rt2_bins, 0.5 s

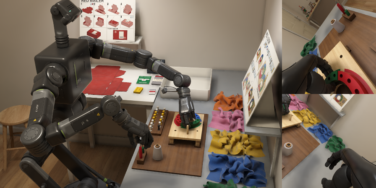R 457 -351 210, 0 0 -100, 98 18 0, 30, tips 15 24 124, 23 69 126, 6 69 125, -10 40 66, -21 39 59. L 605 44 79, 25 2 -97, -6 100 1, 20, tips 15 -29 125, 23 -64 125, 6 -64 126, -10 -43 56, -22 -42 51. Base. Camera 767 -1459 1039, -23 86 -46, 97 23 -5

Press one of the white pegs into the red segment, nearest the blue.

0 128 128 128 128 128 128 177 128 128 128 128 128 128 128 128 128 128 128 128 128 128 128 124 130 145 128 128 133 174 128 133 128 128 124 128 128 123 128 128 130 133 128 130 132 128 128 128
